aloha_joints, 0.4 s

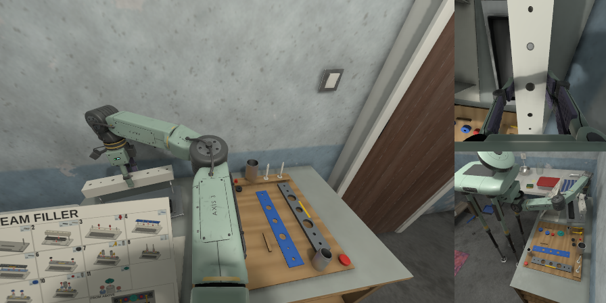R joints 8 104 -86 72 -78 98 -35, 756 292 930, 0 0 -100, 98 18 0, 52. Torso joints 612. Base. Head -9 34. Camera 244 -13 1360, 82 -12 -56, -15 -99 0
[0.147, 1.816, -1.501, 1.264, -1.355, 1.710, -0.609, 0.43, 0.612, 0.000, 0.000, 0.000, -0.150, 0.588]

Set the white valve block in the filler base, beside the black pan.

[0.148, 1.800, -1.513, 1.276, -1.367, 1.690, -0.599, 0.33, 0.612, 0.000, 0.000, 0.000, -0.150, 0.588]
